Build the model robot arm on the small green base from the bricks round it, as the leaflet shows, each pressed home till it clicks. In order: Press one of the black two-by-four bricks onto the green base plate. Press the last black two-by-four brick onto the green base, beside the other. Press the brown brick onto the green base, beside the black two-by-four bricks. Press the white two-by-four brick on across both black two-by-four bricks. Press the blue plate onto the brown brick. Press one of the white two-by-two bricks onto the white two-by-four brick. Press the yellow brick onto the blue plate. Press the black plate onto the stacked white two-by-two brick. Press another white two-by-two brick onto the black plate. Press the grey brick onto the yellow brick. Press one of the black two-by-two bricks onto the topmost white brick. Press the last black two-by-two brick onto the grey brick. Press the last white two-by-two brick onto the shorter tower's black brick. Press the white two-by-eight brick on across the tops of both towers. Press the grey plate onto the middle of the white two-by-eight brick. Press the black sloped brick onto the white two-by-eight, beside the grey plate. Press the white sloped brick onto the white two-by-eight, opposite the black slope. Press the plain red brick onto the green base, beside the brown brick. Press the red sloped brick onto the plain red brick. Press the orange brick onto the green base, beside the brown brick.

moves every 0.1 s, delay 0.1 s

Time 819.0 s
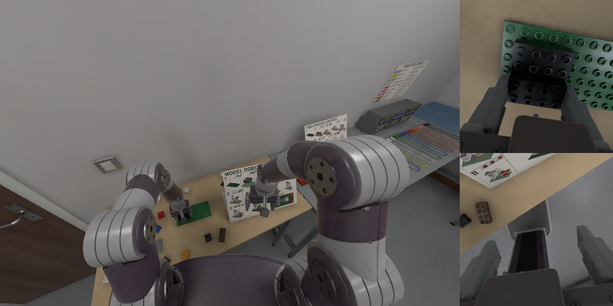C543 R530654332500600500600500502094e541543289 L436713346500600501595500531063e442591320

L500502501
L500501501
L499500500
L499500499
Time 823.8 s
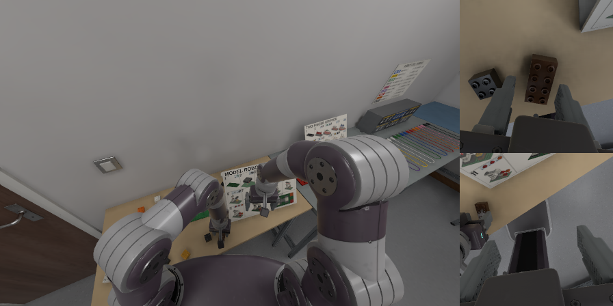C543 R530654332500600500600500502094e540543289 L488711325499600501600501490050e479586308

hold
L501502500
L503507501
L504511502
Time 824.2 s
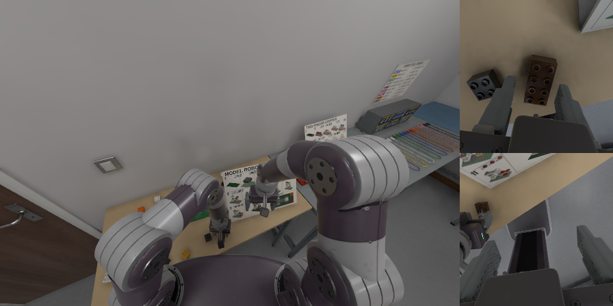C543 R530654332500600500600500502094e540543289 L489712325500600501600500490050e480587309

L502513501
L500510500
L499506499
hold
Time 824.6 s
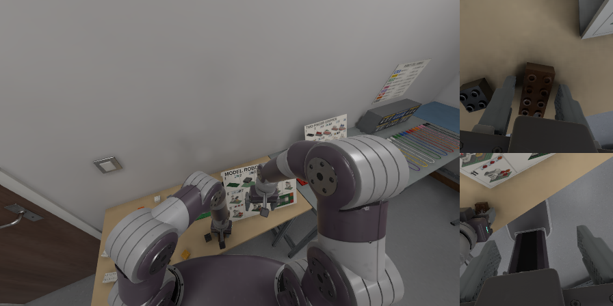C543 R530654332500600500600500502094e540543289 L489717326500600500600501490050e481591311

hold
L500499499500500499473
hold
hold
